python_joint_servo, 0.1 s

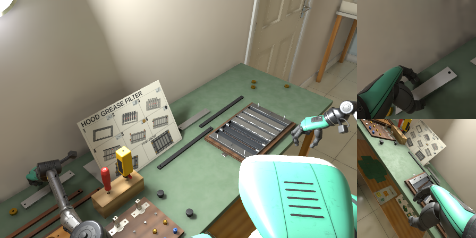R joints 60 89 -34 97 115 -77 -42, 469 -405 152, 0 0 -100, 63 78 0, 40, tips 14 20 124, 24 74 126, 7 75 125, -10 40 66, -21 40 59. L joints 86 52 -65 41 59 -54 23, 678 590 30, 5 4 -100, -85 -52 -6, 49, tips 15 -15 124, 24 -79 125, 6 -79 125, -10 -40 66, -22 -39 59. Torso joints 194. Base. Camera -228 368 991, 74 -26 -62, -32 -95 1
right.servo_j([1.052, 1.545, -0.598, 1.699, 2.015, -1.352, -0.731])
right.gripper.move(0.040)
right.move_thumb(0.014, 0.020, 0.124)
right.move_index(0.024, 0.074, 0.126)
right.move_middle(0.007, 0.075, 0.125)
right.move_ring(-0.010, 0.040, 0.066)
right.move_little(-0.021, 0.040, 0.059)
left.servo_j([1.499, 0.911, -1.136, 0.710, 1.038, -0.935, 0.395])
left.gripper.move(0.049)
left.move_thumb(0.015, -0.015, 0.124)
left.move_index(0.024, -0.079, 0.125)
left.move_middle(0.006, -0.079, 0.125)
left.move_ring(-0.010, -0.040, 0.066)
left.move_little(-0.022, -0.039, 0.059)
torso.move(0.194)
base.move(0.000, 0.000, 0.000)

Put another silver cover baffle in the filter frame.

right.move_thumb(0.015, 0.020, 0.124)
right.move_little(-0.022, 0.040, 0.058)
left.servo_j([1.488, 0.909, -1.135, 0.708, 1.038, -0.924, 0.397])
left.move_thumb(0.015, -0.014, 0.124)
left.move_middle(0.006, -0.078, 0.125)
left.move_little(-0.021, -0.039, 0.059)
